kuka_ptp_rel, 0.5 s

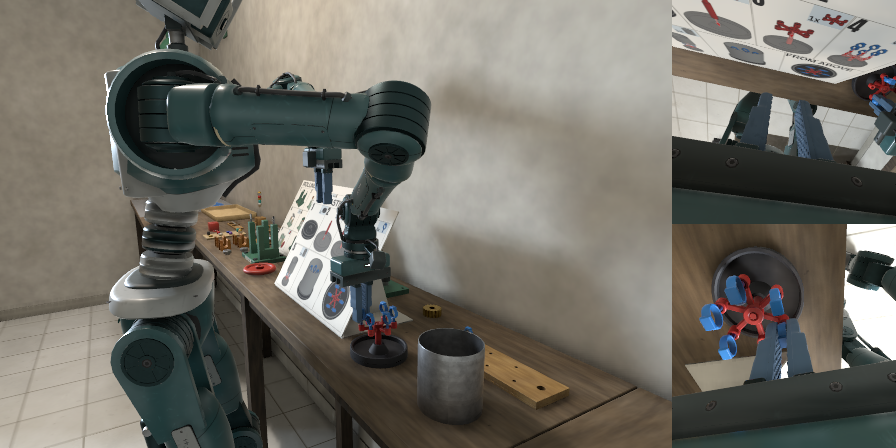R joints 88 29 -121 114 -107 62 -21, 344 -101 85, 0 0 -100, -93 -36 0, 8. L joints 117 44 -111 133 -77 75 -78, 313 140 286, 1 0 -100, 30 -95 1, 25. Torso joints 487. Base. Camera 158 -902 425, 17 97 -19, 98 -18 -2

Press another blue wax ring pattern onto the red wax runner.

R: PTP_REL {A1 1.83, A2 0.83, A3 1.00, A4 2.03, A5 1.44, A6 1.44, A7 0.15}
R: GRIP(0.0)
L: PTP_REL {A1 0.09, A2 0.14, A3 -0.01, A4 0.45, A5 -0.15, A6 -0.07, A7 0.33}
SET_base({forward 0.3, left 0.1, turn_left 0.02})
